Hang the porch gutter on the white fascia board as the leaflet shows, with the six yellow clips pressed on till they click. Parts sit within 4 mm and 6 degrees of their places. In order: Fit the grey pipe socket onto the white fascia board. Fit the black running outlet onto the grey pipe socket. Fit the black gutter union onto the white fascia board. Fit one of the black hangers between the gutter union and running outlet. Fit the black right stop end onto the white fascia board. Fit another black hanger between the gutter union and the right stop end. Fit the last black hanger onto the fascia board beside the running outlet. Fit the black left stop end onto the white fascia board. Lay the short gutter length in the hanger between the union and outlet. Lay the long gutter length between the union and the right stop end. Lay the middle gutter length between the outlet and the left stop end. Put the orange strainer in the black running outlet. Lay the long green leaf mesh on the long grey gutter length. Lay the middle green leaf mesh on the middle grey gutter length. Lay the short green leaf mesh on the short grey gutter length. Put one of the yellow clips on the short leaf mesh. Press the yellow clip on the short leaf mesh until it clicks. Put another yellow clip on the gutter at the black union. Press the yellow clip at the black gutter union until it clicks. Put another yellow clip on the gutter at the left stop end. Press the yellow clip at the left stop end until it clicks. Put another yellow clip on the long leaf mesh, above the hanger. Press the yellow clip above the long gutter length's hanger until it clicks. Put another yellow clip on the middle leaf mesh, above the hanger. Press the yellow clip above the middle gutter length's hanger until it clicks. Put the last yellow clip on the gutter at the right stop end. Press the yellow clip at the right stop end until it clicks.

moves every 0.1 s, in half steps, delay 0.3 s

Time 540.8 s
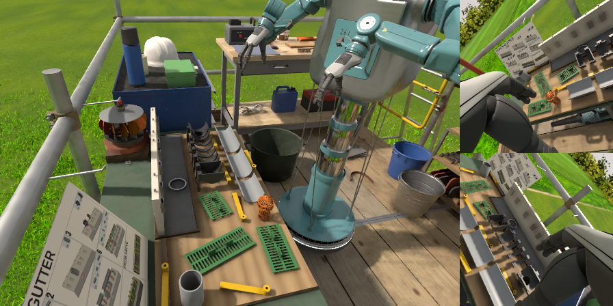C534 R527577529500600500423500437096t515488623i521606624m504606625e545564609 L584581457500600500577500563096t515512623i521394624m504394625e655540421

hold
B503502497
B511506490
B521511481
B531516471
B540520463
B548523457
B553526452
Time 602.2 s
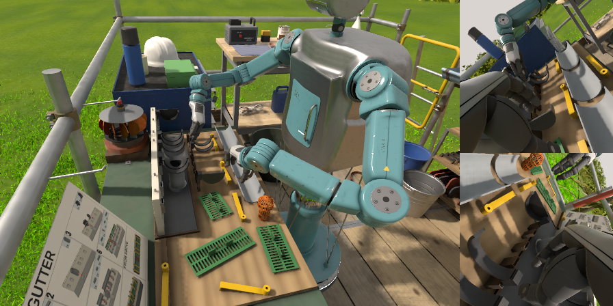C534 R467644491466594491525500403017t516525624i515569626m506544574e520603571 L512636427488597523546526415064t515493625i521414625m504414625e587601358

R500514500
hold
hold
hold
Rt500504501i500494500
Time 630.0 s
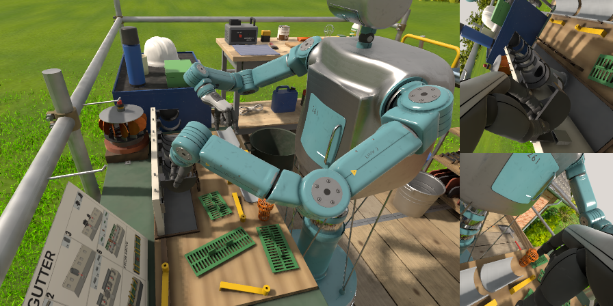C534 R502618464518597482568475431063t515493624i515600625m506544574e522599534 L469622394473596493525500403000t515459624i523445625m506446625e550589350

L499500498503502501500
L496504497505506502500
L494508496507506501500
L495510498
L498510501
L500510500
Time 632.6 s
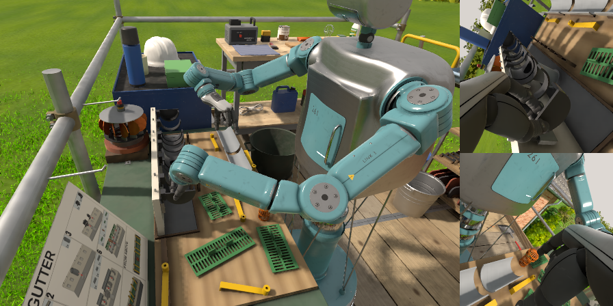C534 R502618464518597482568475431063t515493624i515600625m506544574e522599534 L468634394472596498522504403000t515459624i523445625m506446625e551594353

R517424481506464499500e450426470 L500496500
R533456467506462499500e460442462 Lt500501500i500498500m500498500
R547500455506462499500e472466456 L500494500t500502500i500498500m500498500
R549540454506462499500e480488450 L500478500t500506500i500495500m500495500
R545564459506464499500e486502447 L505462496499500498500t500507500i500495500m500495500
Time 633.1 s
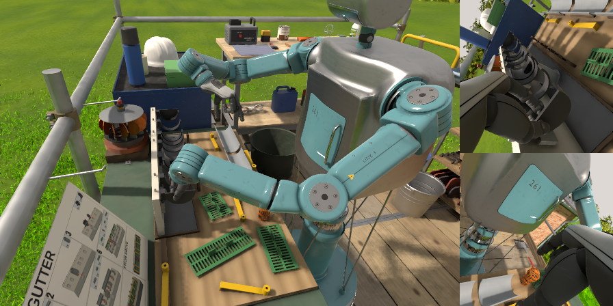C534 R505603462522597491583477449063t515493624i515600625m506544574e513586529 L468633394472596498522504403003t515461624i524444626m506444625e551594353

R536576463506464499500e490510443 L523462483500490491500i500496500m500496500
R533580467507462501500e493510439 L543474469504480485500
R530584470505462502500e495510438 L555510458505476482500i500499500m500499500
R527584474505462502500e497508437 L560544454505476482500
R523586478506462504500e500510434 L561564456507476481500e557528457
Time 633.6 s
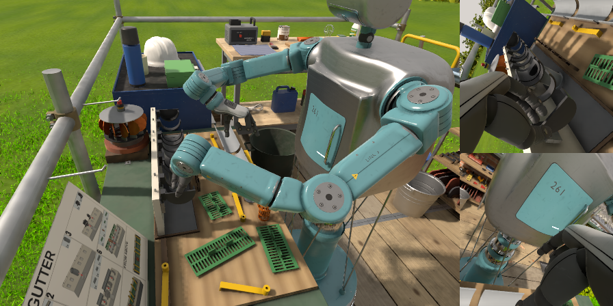C534 R516617451524597505595478479063t515493624i515600625m506544574e508583516 L471626392476597496527503404015t515468624i524438625m506438625e552592350

R519586480506464504500e508516432 L557566457507476481500
R517580485504466503500e510512438 L550560461506478484500
R513570490504470503500e510510447 L541554470507482486500
R506556495502478504500e510510460 L531542476506486488500
R503540496502488504500 L525534482503490492500
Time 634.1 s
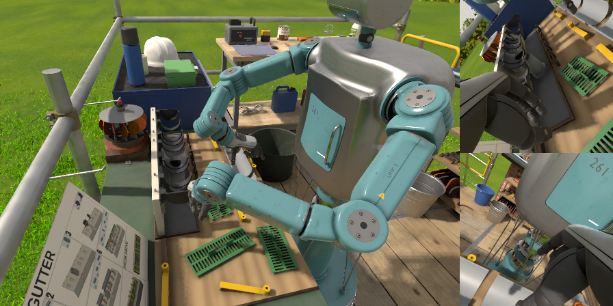C534 R522640445518597518597480511063t515493624i515600625m506544574e508586498 L487639380493600498548502412016t515469624i524437625m506438625e565598338

R500520500 L513516490503494496500
R500508500500498500500
L500500500
R500500500500500500500
hold
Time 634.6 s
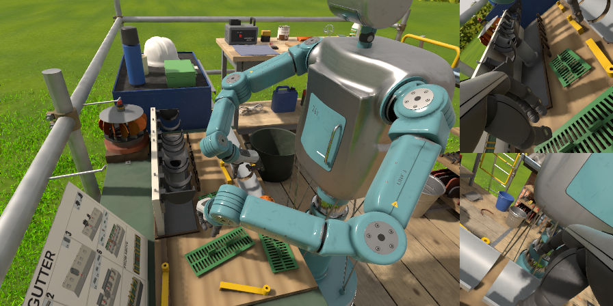C534 R524651444513597522595482525063t515493624i515600625m506544574e510589489 L494647375500600502557501418016t515469624i524437625m506438625e573602335

R500508500
R500524500498502501500
R502536499
R502538499
R500536500
R500530500
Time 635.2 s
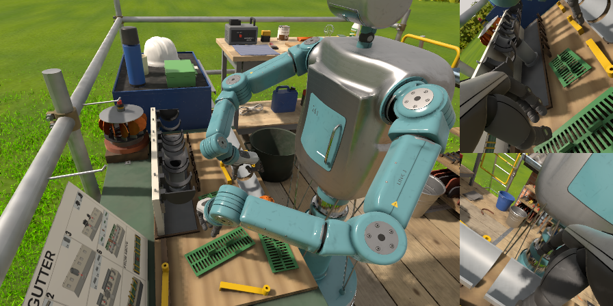C534 R523653444513597521595482525063t515493624i515600625m506544574e511590488 L494648375500600502557501418016t515469624i524437625m506438625e573602335

R500520500
hold
hold
hold
R499502498t500506500i500495500
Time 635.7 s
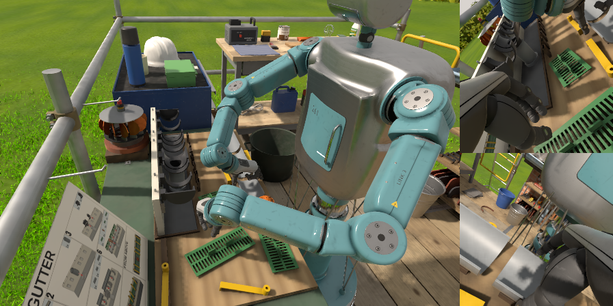C534 R524662444513597521595482524063t515493624i515600625m506544574e513594486 L494648375500600502557501418016t515469624i524437625m506438625e573602335

hold
R500502500t500505500i500496500
Rt500505500i500496500
Rt500506500i500495500
hold
Rt500505500i500496500
hold
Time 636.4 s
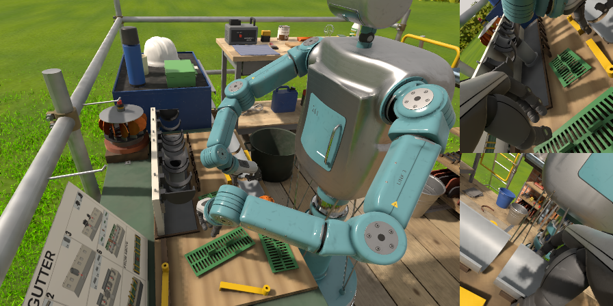C534 R524662444513597521595482524054t515500624i515594626m506544574e513594486 L494648375500600502557501418016t515469624i524437625m506438625e573602335

Rt500511500i500489500m500500498
Rt501519500i501482500m500500497
Rt501521499i501480499m500500497
Rt501523499i501479499m500500497
Rm500500497
Rm500500497
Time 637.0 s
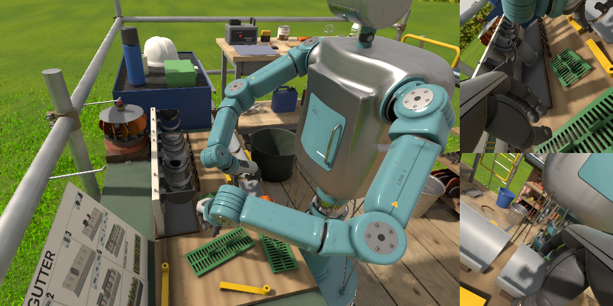C534 R524662444513597521595482524046t515505624i515589625m506544572e513594486 L494648375500600502557501418016t515469624i524437625m506438625e573602335

Rm500500497
hold
Rt501522498m500500497
R500490500501502502500
R498472501501506502500m500500497
R496460500500516500500
R494458501499528498500
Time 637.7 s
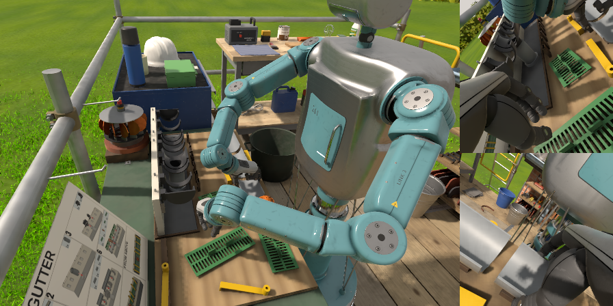C534 R524662444513597521595482524045t515506624i515588625m506544566e513594486 L494648375500600502557501418016t515469624i524437625m506438625e573602335

R490460502500536500500m500501499e484482545
R485462505500538500500e483480548
R482464504500538500500
R480466505500538500500
R478466506500538500500
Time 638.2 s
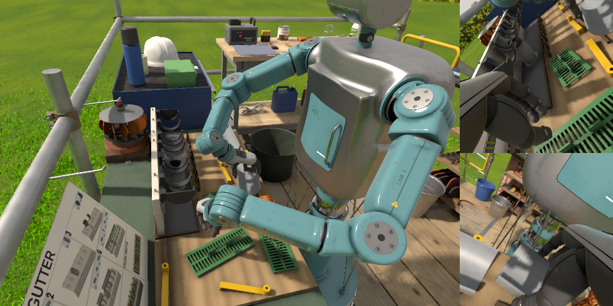C534 R522652444516597518599483503045t515506624i515588625m506544563e510591494 L494648375500600502557501418016t515469624i524437625m506438625e573602335

R477468507499538498500
R475470508497538499500
R472470507498538501500
R472472507500538500500
R472472507500538500500e503482543
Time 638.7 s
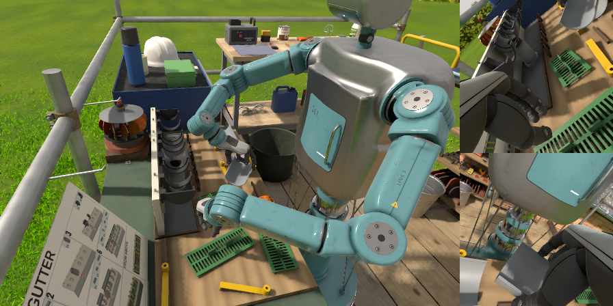C534 R516643446522597511593483469045t515506624i515588625m506545563e508587507 L494648375500600502557501418016t515469624i524437625m506438625e573602335

R470472507500538500500e503480543
R470474507500538500500
R469476508500538500500
R469474508500538500500
R469474508498538501500
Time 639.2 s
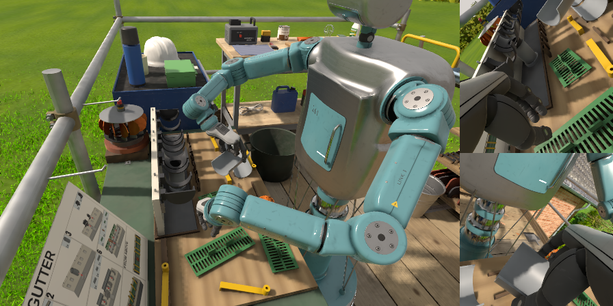C534 R509635447524597503577483438045t515506624i515588625m506545563e508583519 L494648375500600502557501418016t515469624i524437625m506438625e573602335

R471476509498538501500
R469478508500538500500
R469478508500538500500
R469478508500538500500e510480535
R467480509500538500500
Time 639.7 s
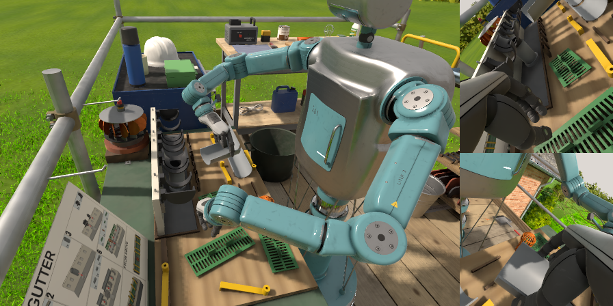C534 R501629449523597494551483415045t515506624i515588625m506545563e511580530 L494648375500600502557501418016t515469624i524437625m506438625e573602335

R466480507498538501500
R468480507498538501500
R467480509500538500500t500522498i502479499
R467482509500536500500
R466482507500538500500
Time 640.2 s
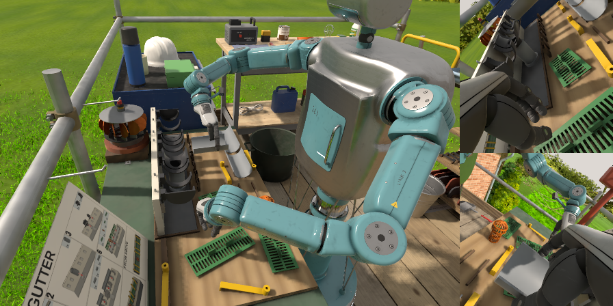C534 R492623451519597486518483403045t515506624i515588625m506545563e514576538 L494648375500600502557501418016t515469624i524437625m506438625e573602335

R466482507500538500500
R467482509501538502500
R467484509501538502500e508478516
R464486508500538500500e507476514
R464486508498538501500
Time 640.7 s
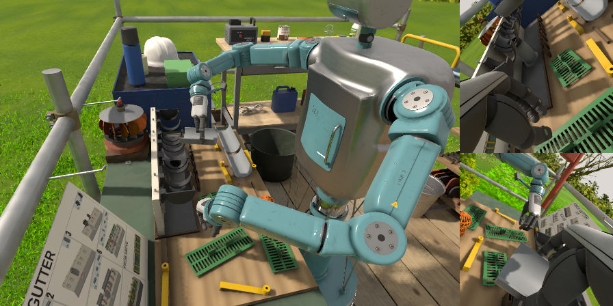C534 R483618453514597481484483403045t514506624i516588625m506545563e517573545 L494648375500600502557501418016t515469624i524437625m506438625e573602335

R464488508500538500500
R464488508500538500500
R463488506500538500500
R463490506500538500500
R464492508501538502500
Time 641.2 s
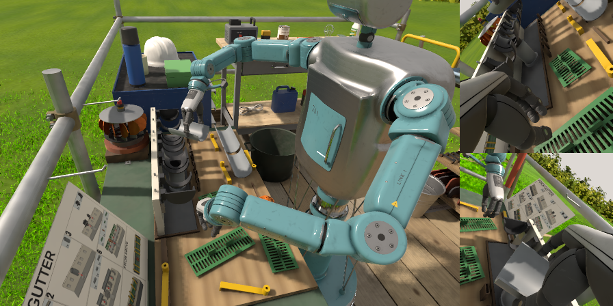C534 R473615455506597477451483414045t514506624i516588625m506545563e519568548 L494648375500600502557501418016t515469624i524437625m506438625e573602335

R464496508501538502500t503521499
R463498506500540500500
R463502506500540500500
R464510508500538500500
R468518507500538500500
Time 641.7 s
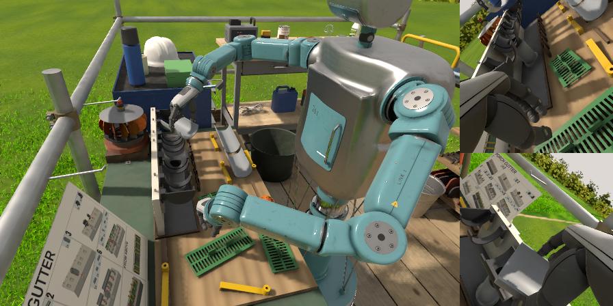C534 R463613457497597477425483436045t515506624i516588625m506545563e518566548 L494648375500600502557501418016t515469624i524437625m506438625e573602335

R474524506500536500500
R484526503500534500500e490514483
R492526502501526502500e492514484
R497526499501516502500e495512489
R502520499500508500500
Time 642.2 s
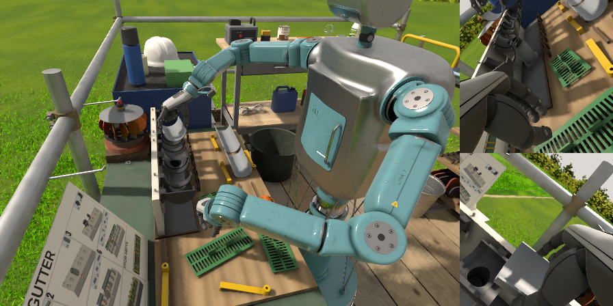C534 R454617459490597479408483465046t516506624i516588625m506545563e516570543 L494648375500600502557501418016t515469624i524437625m506438625e573602335

hold
R500502500
hold
hold
hold
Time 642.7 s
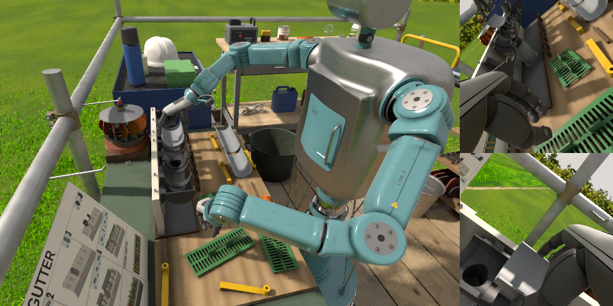C534 R454622459488597481405483475046t516506624i516588625m506545563e514572541 L494648375500600502557501418016t515469624i524437625m506438625e573602335

R500504500504500500500
R500508500509502500500
R500510500507502501500
R502510499
R502512499
R502512499
R500512500
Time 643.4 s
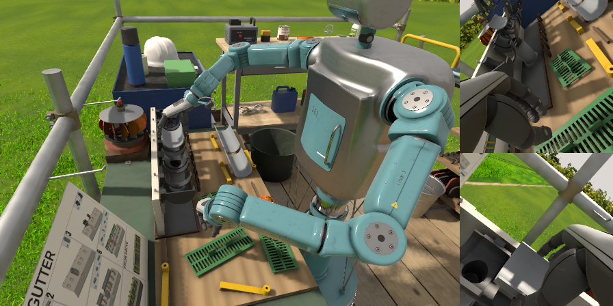C534 R453624459487598485404484475046t516506624i516588625m506545563e514573540 L494648375500600502557501418016t515469624i524437625m506438625e573602335

R500512500
R500512500
R500512500
R500510500
R500510500
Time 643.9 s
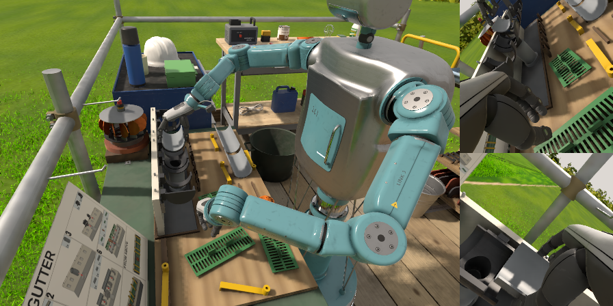C534 R454627459487598485404484475046t516506624i516588625m506545563e514574539 L494648375500600502557501418016t515469624i524437625m506438625e573602335

R500512500
R500512500
R500512500
R500512500
R500510500
